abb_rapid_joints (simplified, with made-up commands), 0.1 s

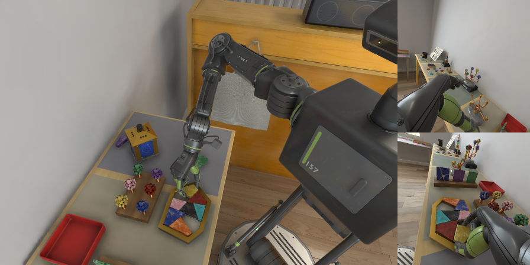R joints 85 96 -123 132 46 -20 54, 314 -273 35, -5 37 -93, 99 17 1, 25, tips 15 19 124, 16 73 125, 6 45 63, -10 43 56, -22 42 51. L joints 42 38 -17 142 34 -87 92, 462 135 345, 49 -68 -55, -87 -44 -24, 96, tips 15 12 123, 21 -106 124, 4 -106 125, -13 -107 122, -28 -104 102. Torso joints 457. Base. Camera 529 94 755, -38 -58 -72, -85 52 3
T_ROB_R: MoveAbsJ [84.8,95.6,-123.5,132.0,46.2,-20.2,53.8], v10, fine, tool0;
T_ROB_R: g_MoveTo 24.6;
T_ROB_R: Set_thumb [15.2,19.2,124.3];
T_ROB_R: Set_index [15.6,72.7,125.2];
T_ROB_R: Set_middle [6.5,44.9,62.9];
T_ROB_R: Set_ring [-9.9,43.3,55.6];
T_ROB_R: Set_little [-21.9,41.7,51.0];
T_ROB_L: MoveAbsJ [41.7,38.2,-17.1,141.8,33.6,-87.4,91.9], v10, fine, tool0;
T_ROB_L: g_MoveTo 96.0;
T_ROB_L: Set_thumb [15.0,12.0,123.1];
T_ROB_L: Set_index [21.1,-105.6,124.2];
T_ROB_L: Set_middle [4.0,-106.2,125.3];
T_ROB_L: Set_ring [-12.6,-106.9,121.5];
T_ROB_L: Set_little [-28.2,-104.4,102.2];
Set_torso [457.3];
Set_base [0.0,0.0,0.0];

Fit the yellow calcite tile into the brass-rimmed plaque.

T_ROB_R: MoveAbsJ [84.9,95.5,-123.9,132.1,45.2,-20.1,54.8], v20, fine, tool0;
T_ROB_R: g_MoveTo 9.5;
T_ROB_R: Set_thumb [16.2,30.2,122.3];
T_ROB_R: Set_index [16.6,61.7,123.2];
T_ROB_R: Set_middle [6.5,44.9,62.8];
T_ROB_R: Set_ring [-10.0,43.5,55.4];
T_ROB_R: Set_little [-21.5,41.7,51.0];
